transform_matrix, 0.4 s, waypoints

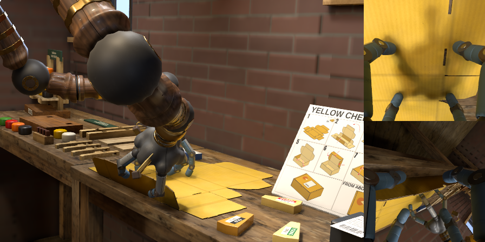R 493 -123 91, 24 70 -67, 21 64 74, 101, tips 0 -60 179, 60 0 179, 0 60 179, -60 0 179. L 699 89 20, 0 0 -100, -71 70 0, 146, tips 0 83 179, 81 -1 178, 0 -83 179, -84 0 179. Base. Camera -274 -1224 452, 61 77 -16, 79 -62 4
right matrix: -0.949 0.206 0.237 0.493 0.314 0.640 0.702 -0.123 -0.007 0.741 -0.672 0.091; gripper: 0.101; thumb: 0.000 -0.060 0.179; index: 0.060 0.000 0.179; middle: 0.000 0.060 0.179; ring: -0.060 0.000 0.179
left matrix: -0.699 -0.715 0.002 0.699 -0.715 0.699 -0.002 0.089 0.000 -0.002 -1.000 0.020; gripper: 0.146; thumb: 0.000 0.083 0.179; index: 0.081 -0.001 0.178; middle: 0.000 -0.083 0.179; ring: -0.084 0.000 0.179
base: 0.000 0.000 0.000

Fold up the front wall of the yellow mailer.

right matrix: -0.955 0.200 0.218 0.491 0.296 0.638 0.711 -0.151 0.003 0.744 -0.669 0.086; index: 0.059 0.000 0.179
left matrix: -0.705 -0.710 -0.003 0.696 -0.710 0.705 0.001 0.090 0.002 0.002 -1.000 0.005; index: 0.085 0.002 0.180; ring: -0.089 -0.005 0.180
